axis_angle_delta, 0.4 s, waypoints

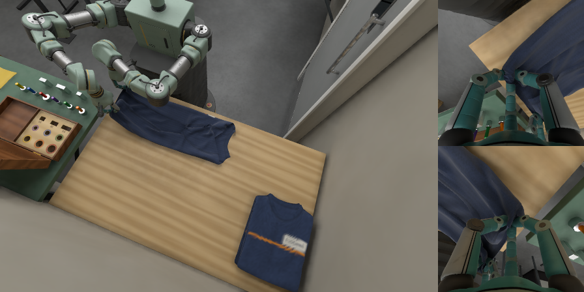R 487 -93 910, 0 -1 -100, 0 -100 1, 3, tips 0 -12 144, 7 5 143, -7 5 143. L 335 -99 910, 0 -1 -100, 0 100 -1, 4, tips 0 11 145, 8 -5 144, -8 -5 144. Base. Camera 777 551 1822, -32 -8 -94, -36 93 4

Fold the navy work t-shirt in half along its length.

right position: -0.2 3.4 5.4; rotation: -1.00 0.00 -0.01 3.5; gripper: 0.0; thumb: 0.0 0.7 -0.3; index: -0.6 -0.5 -0.4; middle: 0.6 -0.5 -0.4
left position: -0.3 3.6 5.4; rotation: -1.00 0.04 0.00 3.4; gripper: 0.0; thumb: 0.0 -0.7 -0.3; index: -0.9 0.5 -0.5; middle: 0.8 0.4 -0.4
base: 0.0 0.0 0.0
